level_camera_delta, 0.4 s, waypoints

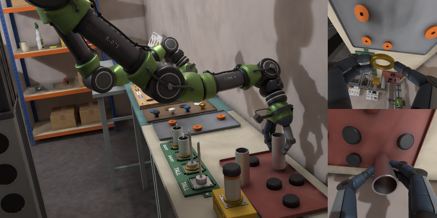R 305 518 1018, -1 100 2, -39 -2 92, 30, tips 0 -24 144, 12 24 146, -12 24 146. L 59 467 1446, -1 89 -46, 99 8 15, 41, tips 0 29 129, 12 -30 130, -12 -27 130. Base. Camera 1439, -3 33 94, 99 10 0

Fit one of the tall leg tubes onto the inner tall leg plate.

R380406520500447501485t500523491i500481493m500480494 L499500500500500500485t500490496i500511496m500509497 B500500500
